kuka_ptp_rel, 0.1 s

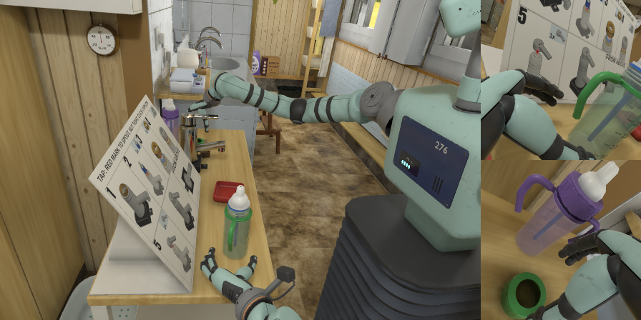R joints 36 60 0 78 66 -94 63, 569 -555 80, 2 2 -100, 81 -59 1, 75, tips 13 -4 104, 18 84 106, 4 83 106. L joints 33 33 -23 90 116 -52 32, 519 56 52, -28 -93 -25, -96 29 1, 72, tips 13 3 104, 18 -82 106, 3 -82 105. Torso joints 230. Base. Camera 609 488 521, -18 -86 -48, -98 16 7

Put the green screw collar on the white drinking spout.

R: PTP_REL {A1 0.26, A2 -0.08, A3 -0.25, A4 -0.26, A5 -0.08, A6 -0.26, A7 0.08}
L: GRIP(72.3)
